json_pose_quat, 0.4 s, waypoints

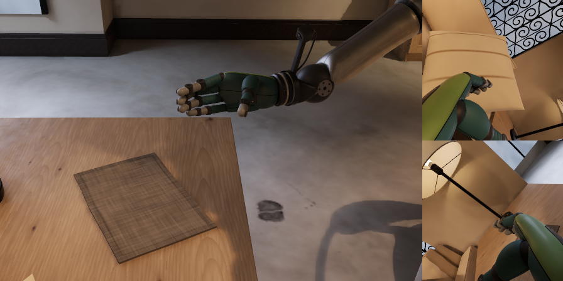R 402 -228 783, 71 71 -1, 71 -71 -2, 96, tips 15 -12 123, 21 106 124, 4 106 125, -13 107 122, -28 104 102. L 362 407 835, 54 -84 11, -84 -52 15, 96, tips 15 12 123, 21 -106 124, 4 -106 125, -13 -107 122, -28 -104 102. Camera 549 399 1097, -20 -83 -52, -98 22 2
{"right": {"position": [0.402, -0.228, 0.783], "rotation": [0.275, -0.660, -0.267, -0.646], "gripper": 0.096, "thumb": [0.015, -0.012, 0.123], "index": [0.021, 0.106, 0.124], "middle": [0.004, 0.106, 0.125], "ring": [-0.013, 0.107, 0.122], "little": [-0.028, 0.104, 0.102]}, "left": {"position": [0.362, 0.407, 0.835], "rotation": [0.405, 0.609, -0.276, 0.624], "gripper": 0.096, "thumb": [0.015, 0.012, 0.123], "index": [0.021, -0.106, 0.124], "middle": [0.004, -0.106, 0.125], "ring": [-0.013, -0.107, 0.122], "little": [-0.028, -0.104, 0.102]}}

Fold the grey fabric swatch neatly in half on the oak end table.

{"right": {"gripper": 0.071, "index": [0.016, 0.106, 0.124], "middle": [0.006, 0.043, 0.079], "ring": [-0.010, 0.039, 0.069], "little": [-0.021, 0.036, 0.073]}}
